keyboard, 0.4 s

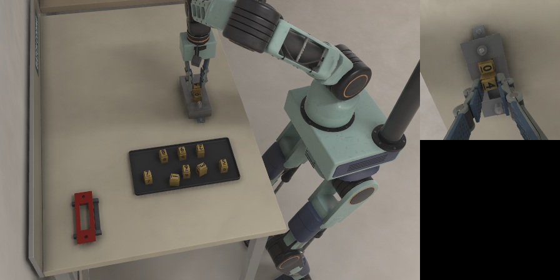R 19 1054 1043, 1 100 0, -97 1 -23, 25. Base. Camera 1134, 5 79 61, 100 -6 0

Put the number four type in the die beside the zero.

> f19 s1 x25
